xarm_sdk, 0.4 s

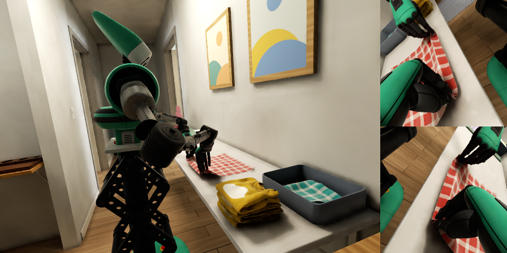R 296 -123 52, 0 -1 -100, 4 100 -1, 0, tips 15 42 124, 22 53 126, 3 49 126, -12 47 122, -27 49 109. L 298 117 56, 1 -1 -100, -7 100 -1, 0, tips 15 -41 125, 21 -53 126, 5 -49 127, -13 -47 122, -28 -49 109. Base. Camera 18 -945 408, 28 95 -16, 95 -29 -9
right.set_servo_cartesian([295.8, -122.5, 51.9, -179.2, 0.3, 177.8])
right.set_gripper_position(0)
right.move_thumb(14.9, 42.0, 124.4)
right.move_index(21.7, 52.5, 126.2)
right.move_middle(2.7, 48.6, 126.1)
right.move_ring(-12.5, 46.5, 122.0)
right.move_little(-27.2, 49.2, 109.4)
left.set_servo_cartesian([297.5, 117.1, 55.5, -179.5, 0.4, -175.9])
left.set_gripper_position(0)
left.move_thumb(14.9, -40.9, 124.6)
left.move_index(21.2, -52.7, 126.3)
left.move_middle(4.7, -48.9, 126.5)
left.move_ring(-13.0, -47.2, 121.7)
left.move_little(-28.0, -49.1, 108.7)
base.move(0.0, 0.0, 0.0)

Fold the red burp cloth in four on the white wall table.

right.set_servo_cartesian([310.5, -122.7, 77.2, -179.2, 0.3, 176.3])
right.move_thumb(20.9, 80.3, 101.6)
right.move_index(18.7, 29.4, 114.9)
right.move_middle(5.2, 35.9, 119.2)
right.move_ring(-12.5, 47.1, 122.0)
right.move_little(-27.1, 49.5, 109.4)
left.set_servo_cartesian([310.0, 116.9, 82.1, -179.6, 0.3, -175.9])
left.move_thumb(20.6, -79.8, 102.5)
left.move_index(18.9, -29.1, 115.0)
left.move_middle(4.7, -36.2, 119.2)
